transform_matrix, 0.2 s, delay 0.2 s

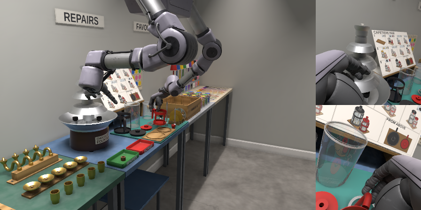R 240 -440 117, 12 10 -99, 92 -39 7, 26, tips 14 23 124, 22 67 126, 5 60 124, -12 43 55, -28 40 51. L 200 82 302, -6 -73 -68, -92 31 -25, 96, tips 15 11 123, 26 -103 125, 5 -104 125, -16 -104 122, -40 -101 104. Base. Camera -452 936 513, 43 -88 -23, -90 -44 1
right matrix: 0.374 0.920 0.117 0.240 0.917 -0.385 0.100 -0.440 0.137 0.070 -0.988 0.117; gripper: 0.026; thumb: 0.014 0.023 0.124; index: 0.022 0.067 0.126; middle: 0.005 0.060 0.124; ring: -0.012 0.043 0.055; little: -0.028 0.040 0.051
left matrix: -0.396 -0.916 -0.061 0.200 -0.607 0.311 -0.731 0.082 0.689 -0.253 -0.679 0.302; gripper: 0.096; thumb: 0.015 0.011 0.123; index: 0.026 -0.103 0.125; middle: 0.005 -0.104 0.125; ring: -0.016 -0.104 0.122; little: -0.040 -0.101 0.104
base: 0.000 0.000 0.000

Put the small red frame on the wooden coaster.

right matrix: 0.069 0.992 0.105 0.212 0.988 -0.083 0.131 -0.409 0.138 0.095 -0.986 0.109; gripper: 0.011; thumb: 0.017 0.042 0.119; index: 0.021 0.053 0.121; middle: 0.005 0.056 0.123; ring: -0.012 0.042 0.056; little: -0.027 0.040 0.051
left matrix: -0.396 -0.916 -0.060 0.200 -0.607 0.311 -0.731 0.082 0.689 -0.253 -0.679 0.302; thumb: 0.015 0.011 0.124; index: 0.026 -0.104 0.125; little: -0.039 -0.102 0.104
